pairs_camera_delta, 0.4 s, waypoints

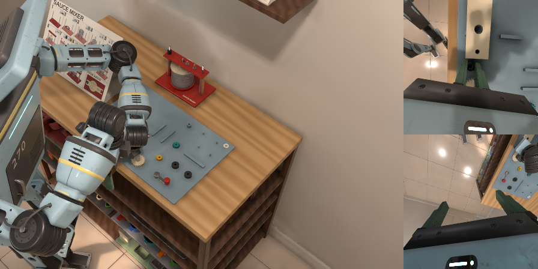R -238 92 1273, -5 63 77, 15 -76 63, 110. L -291 72 1766, -31 32 89, 77 -47 44, 17. Base. Camera 1450, 5 -63 -77

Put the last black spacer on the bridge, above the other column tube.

R: rotation rx=-0.2 ry=-0.1 rz=+0.1 | L: position x=+17 y=-49 z=-34 rotation rx=-0.1 ry=-0.2 rz=+0.4 grip=-8 | base forward=+0 left=-1 turn_left=+0.0
